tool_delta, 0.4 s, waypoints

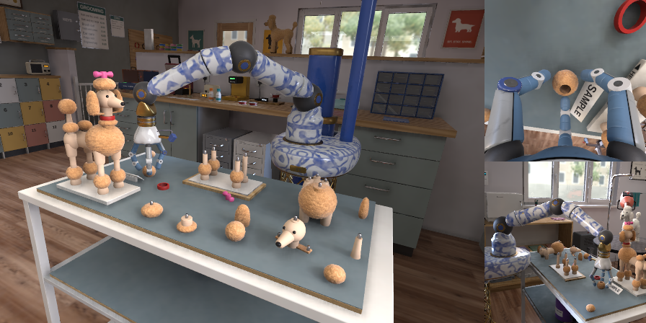R -306 343 934, 0 100 0, -65 0 -76, 55, tips 0 -35 147, 31 18 146, -31 18 146. Base. Camera 385, 2 31 95, 100 -5 0

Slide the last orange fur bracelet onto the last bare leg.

R500500505500500500487t500508500i495496500m504497500
